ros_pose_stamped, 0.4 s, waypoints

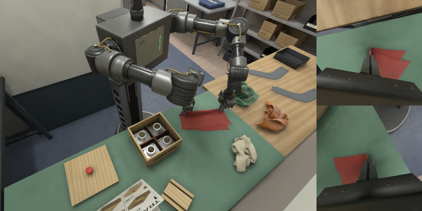R 397 13 869, 0 0 -100, -72 70 0, 3. L 570 193 869, 0 0 -100, 71 -70 0, 3. Base. Camera 613 -567 1639, -37 52 -77, 78 62 4
right_pose: {position: {x: 0.3966, y: 0.0132, z: 0.8691}, orientation: {x: 0.388, y: -0.922, z: 0.000, w: 0.002}}
right_gripper: {position: 0.0033}
left_pose: {position: {x: 0.5695, y: 0.1932, z: 0.8691}, orientation: {x: -0.923, y: -0.386, z: -0.002, w: 0.002}}
left_gripper: {position: 0.0029}
base: {forward: 0.0000, left: 0.0000, turn_left: 0.000}

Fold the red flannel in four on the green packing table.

right_pose: {position: {x: 0.3909, y: 0.0183, z: 0.8624}, orientation: {x: 0.388, y: -0.922, z: -0.001, w: 0.001}}
right_gripper: {position: 0.0047}
left_pose: {position: {x: 0.5641, y: 0.1976, z: 0.8619}, orientation: {x: -0.923, y: -0.385, z: -0.001, w: 0.002}}
left_gripper: {position: 0.0000}
base: {forward: 0.0001, left: 0.0000, turn_left: 0.000}
